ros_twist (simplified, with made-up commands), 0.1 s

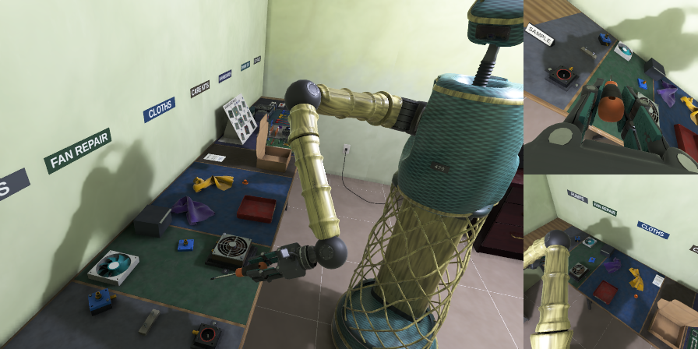R 868 -257 187, 42 -74 -53, -76 -61 25, 30. Base. Camera 1353 160 858, -66 -58 -48, -68 73 6

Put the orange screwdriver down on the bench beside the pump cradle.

twist: {linear: {x: 0.022, y: 0.056, z: -0.234}, angular: {x: -0.49, y: -0.81, z: -0.23}}
gripper: {position: 0.000}
cmd_vel: {linear: {x: 0.000, y: 0.000}, angular: {z: 0.00}}
